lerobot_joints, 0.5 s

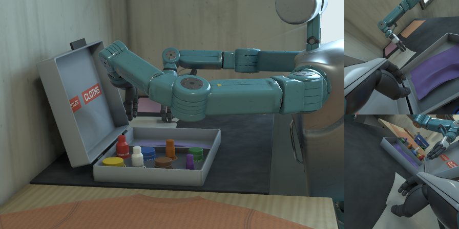R joints 106 9 -80 31 117 -86 -79, 669 -80 29, 0 0 -100, -18 98 1, 40, tips 15 19 125, 22 74 126, 4 74 125. L joints 108 43 -70 67 109 -84 -46, 644 244 123, 0 0 -100, -31 95 0, 22, tips 15 -28 124, 21 -65 125, 4 -66 125. Torso joints 127. Base. Camera -146 1637 540, 41 -88 -25, -91 -42 -3
{"right_j1.pos": 105.7, "right_j2.pos": 8.6, "right_j3.pos": -79.8, "right_j4.pos": 30.8, "right_j5.pos": 116.9, "right_j6.pos": -85.5, "right_j7.pos": -79.1, "right_grip.pos": 41, "right_thumb_x.pos": 14.9, "right_thumb_y.pos": 19.4, "right_thumb_z.pos": 124.5, "right_index_x.pos": 21.5, "right_index_y.pos": 74.1, "right_index_z.pos": 125.9, "right_middle_x.pos": 4.3, "right_middle_y.pos": 74.1, "right_middle_z.pos": 125.3, "left_j1.pos": 108.2, "left_j2.pos": 42.5, "left_j3.pos": -69.6, "left_j4.pos": 66.7, "left_j5.pos": 109.1, "left_j6.pos": -83.5, "left_j7.pos": -46.1, "left_grip.pos": 23, "left_thumb_x.pos": 15.4, "left_thumb_y.pos": -28.5, "left_thumb_z.pos": 124.4, "left_index_x.pos": 21.0, "left_index_y.pos": -65.3, "left_index_z.pos": 125.4, "left_middle_x.pos": 4.1, "left_middle_y.pos": -65.8, "left_middle_z.pos": 125.1, "t1.pos": 127.4, "forward.pos": 0.0, "left.pos": 0.0, "turn_left.pos": 0.0}

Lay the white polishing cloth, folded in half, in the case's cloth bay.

{"right_j1.pos": 104.2, "right_j2.pos": 8.5, "right_j3.pos": -79.7, "right_j4.pos": 30.7, "right_j5.pos": 116.2, "right_j6.pos": -84.5, "right_j7.pos": -79.9, "right_grip.pos": 41, "right_thumb_x.pos": 15.4, "right_thumb_y.pos": 20.1, "right_thumb_z.pos": 124.2, "right_index_x.pos": 21.5, "right_index_y.pos": 74.2, "right_index_z.pos": 125.8, "right_middle_x.pos": 4.3, "right_middle_y.pos": 74.2, "right_middle_z.pos": 125.3, "left_j1.pos": 108.2, "left_j2.pos": 42.5, "left_j3.pos": -69.6, "left_j4.pos": 66.7, "left_j5.pos": 109.1, "left_j6.pos": -83.5, "left_j7.pos": -46.2, "left_grip.pos": 24, "left_thumb_x.pos": 15.1, "left_thumb_y.pos": -28.2, "left_thumb_z.pos": 124.3, "left_index_x.pos": 21.2, "left_index_y.pos": -65.2, "left_index_z.pos": 125.1, "left_middle_x.pos": 4.2, "left_middle_y.pos": -65.2, "left_middle_z.pos": 125.0, "t1.pos": 127.4, "forward.pos": 0.0, "left.pos": 0.1, "turn_left.pos": 0.0}
